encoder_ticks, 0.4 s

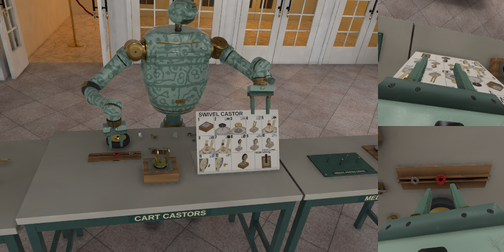R joints 10 53 -14 110 96 -122 -117, 359 -390 71, -3 -1 -100, 7 -100 0, 42. L joints 61 40 -37 101 93 -118 -113, 569 260 300, 49 -10 -87, -19 -98 0, 60. Torso joints 420. Base. Camera 1600 -437 902, -82 28 -50, 29 95 6
2163,2650,1886,3298,3137,659,711,42,2741,2506,1629,3200,3101,704,759,60,420,0,0,2048

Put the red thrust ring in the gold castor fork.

2139,2603,1884,3248,3042,717,640,42,2741,2506,1629,3200,3101,704,759,60,420,0,0,2048
